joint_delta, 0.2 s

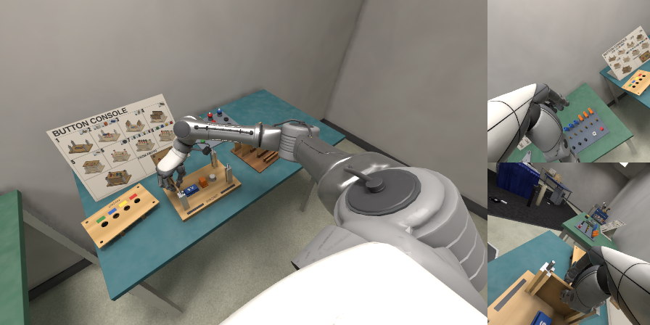R joints 47 42 -48 89 95 -66 -54, 625 -128 901, -2 9 -100, -7 99 9, 1, tips 17 42 133, 23 60 134, 5 59 132, -11 44 72. L joints -13 88 69 123 102 -105 30, 367 531 1380, 0 0 -100, -100 0 0, 104, tips 9 10 133, 25 -112 135, 7 -113 135, -11 -113 131. Torso joints 814. Base. Head -38 47. Camera 117 -47 1513, 53 -42 -73, -62 -79 0

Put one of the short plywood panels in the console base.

R499501500503499501502499t500503499i500498500m500498500r500500500 L500500500500500500500500 B500500500 E501500
